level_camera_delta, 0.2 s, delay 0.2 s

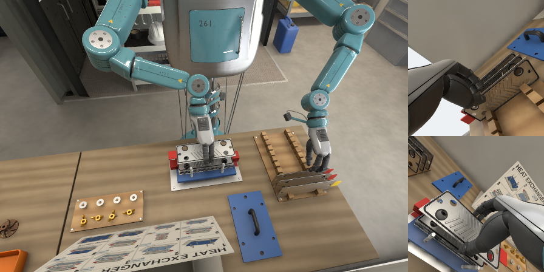R 15 601 408, -2 100 -1, 17 -1 -99, 71, tips 15 3 125, 24 89 125, 7 89 125. L 387 633 368, 4 97 -26, -16 26 95, 13, tips 15 -33 125, 24 -61 125, 6 -61 126. Base. Camera 733, 1 79 62, 100 -2 0

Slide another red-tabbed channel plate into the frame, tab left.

R500528499501500502485t501519500i499491500m500490499 L500522504507499501496t500495500i500500500m500500500 B500500500
